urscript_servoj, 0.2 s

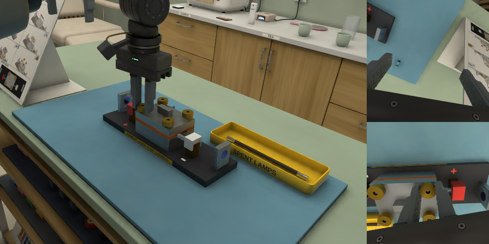R joints 106 20 -112 88 -74 16 162, 573 -182 950, 0 0 -100, 8 100 0, 23. L joints 121 -7 -127 53 -76 48 146, 626 70 1098, 0 0 -100, 0 100 0, 110. Torso joints 712. Camera 50 -554 1258, 78 40 -48, 49 -87 7
servoj([1.8453, 0.3460, -1.9529, 1.5313, -1.2966, 0.2717, 2.8219]) # right
rq_move(201) # right
servoj([2.1052, -0.1223, -2.2239, 0.9308, -1.3306, 0.8434, 2.5469]) # left
rq_move(0) # left
set_torso([0.712])

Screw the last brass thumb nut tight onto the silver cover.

servoj([1.8543, 0.3421, -1.9719, 1.5355, -1.2793, 0.2797, 2.6931]) # right
rq_move(166) # right
